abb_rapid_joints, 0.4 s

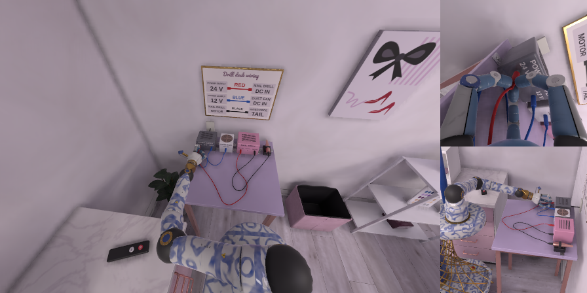R joints -87 107 -79 83 31 5 135, 671 335 37, 97 -8 -24, 5 -87 49, 7, tips 0 -11 133, 9 6 133, -11 6 133. Torso joints 517. Base. Head 4 46. Camera 20 156 743, 70 4 -72, 6 -100 0
MoveAbsJ [-86.6,106.5,-79.2,83.0,31.5,5.2,134.8], vmax, fine, tool0;
g_MoveTo 7.1;
Set_thumb [0.0,-11.3,132.6];
Set_index [9.5,5.8,133.3];
Set_middle [-10.7,5.9,132.9];
Set_torso [516.8];
Set_base [0.0,0.0,0.0];
Set_head [3.6,45.8];

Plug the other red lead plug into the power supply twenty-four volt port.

MoveAbsJ [-85.7,106.4,-79.6,82.1,31.4,5.3,134.6], vmax, fine, tool0;
g_MoveTo 0.0;
Set_thumb [0.0,2.0,122.8];
Set_index [-8.6,-5.1,117.4];
Set_middle [6.7,-4.2,118.2];
Set_base [-0.1,0.0,0.0];
